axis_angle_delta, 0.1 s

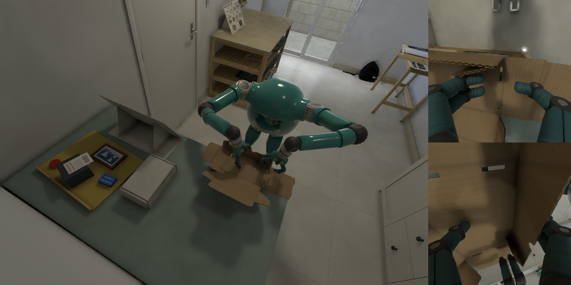R 510 -31 885, -24 33 -91, -96 2 26, 101, tips 0 -60 145, 12 58 147, -12 57 147. L 506 119 886, 0 -18 -98, 0 98 -18, 45, tips 0 31 129, 12 -30 131, -12 -30 131. Base. Camera 1229 69 1794, -61 -25 -75, -45 89 7

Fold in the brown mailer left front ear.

right position: -0.3 -0.1 -1.1; rotation: -0.31 0.95 0.01 2.7; gripper: 9.7; thumb: 0.0 0.3 0.1; index: 0.0 0.0 0.0; middle: 0.0 -0.2 0.0
left position: 0.1 0.0 -0.1; rotation: -0.66 0.58 -0.47 0.2; gripper: 4.5; thumb: 0.0 0.0 0.0; index: 0.0 0.0 0.0; middle: 0.0 0.0 -0.1
base: 0.0 0.0 0.0
